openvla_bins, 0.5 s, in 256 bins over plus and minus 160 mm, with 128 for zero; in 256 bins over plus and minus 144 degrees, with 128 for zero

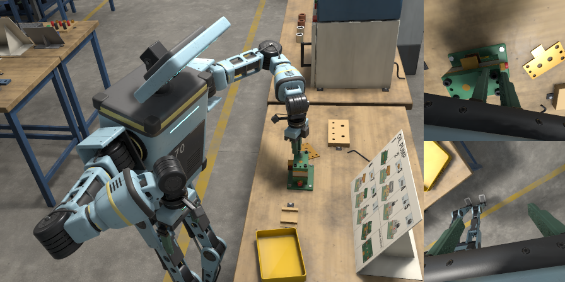R -78 246 1168, 11 80 59, -52 55 -65, 110. L 335 33 1731, 12 80 59, 58 -53 61, 19. Base. Camera 1196, -11 -80 -59

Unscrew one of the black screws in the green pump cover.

128 128 128 128 128 128 255 128 128 128 124 102 109 0 128 128 128
